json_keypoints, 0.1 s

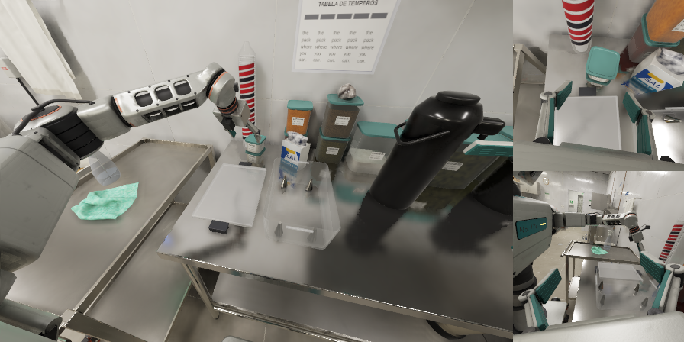R 384 -272 316, 7 100 -7, 94 -4 34, 144. L 752 185 172, 56 -12 -82, -20 -98 0, 101. Camera 150 17 486, 77 16 -62, 20 -98 0
{"right": {"points": [376.6, -391.0, 324.5, 307.6, -268.4, 288.0, 461.3, -274.7, 344.5]}, "left": {"points": [685.6, 199.7, 270.4, 740.2, 126.1, 172.1, 764.7, 244.6, 171.5]}}

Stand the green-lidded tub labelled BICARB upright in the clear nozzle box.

{"right": {"points": [376.8, -391.2, 324.4, 307.8, -268.6, 287.9, 461.6, -274.9, 344.4]}, "left": {"points": [738.2, 188.7, 241.9, 793.0, 114.8, 143.9, 818.5, 233.1, 143.7]}}
